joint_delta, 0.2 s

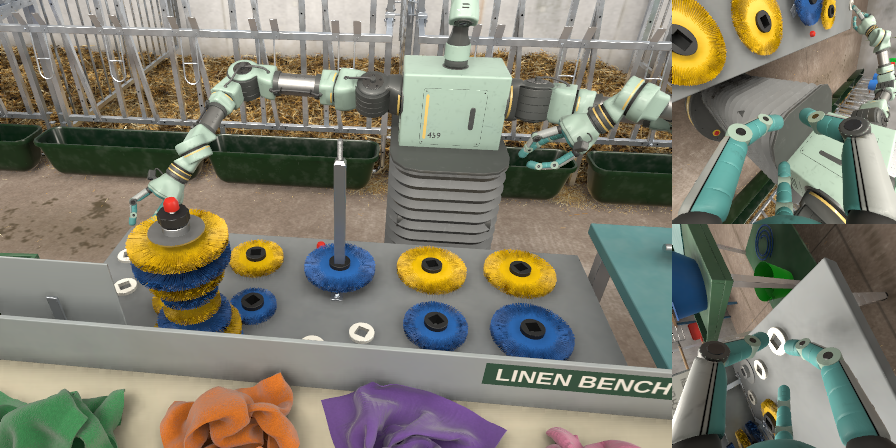R joints 62 100 -85 89 -138 40 75, 383 -784 52, 51 -50 -69, -17 73 -66, 57, tips 0 -28 147, 8 5 147, -62 36 147. L joints 96 72 -71 130 -67 83 -37, 303 166 258, -12 -72 -69, 32 -68 66, 58, tips 0 29 147, 8 -5 147, -63 -36 147. Torso joints 198. Base. Camera 1411 -168 807, -82 -9 -57, -11 99 0

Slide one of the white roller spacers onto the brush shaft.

R498477500450547471471501t500500500i500500500m500500500 L500500500500500500500499t500500500i500500500m500500500 B500500500
